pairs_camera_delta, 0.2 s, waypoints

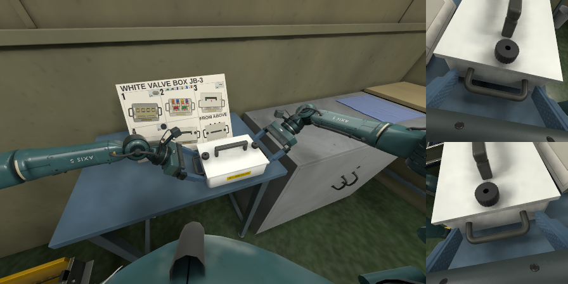R 190 33 570, -72 64 26, -30 -63 72, 109. L -58 84 513, 73 34 59, 29 63 -72, 109. Base. Head -7 41. Camera 447, 0 -75 -66

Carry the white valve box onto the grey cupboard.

R: position x=+0 y=+0 z=+0 rotation rx=+0.5 ry=+0.0 rz=+0.0 grip=-28 | L: position x=+0 y=+0 z=+0 grip=-29 | base forward=+0 left=+0 turn_left=+0.0 | head pan=-0.2 tilt=+0.0
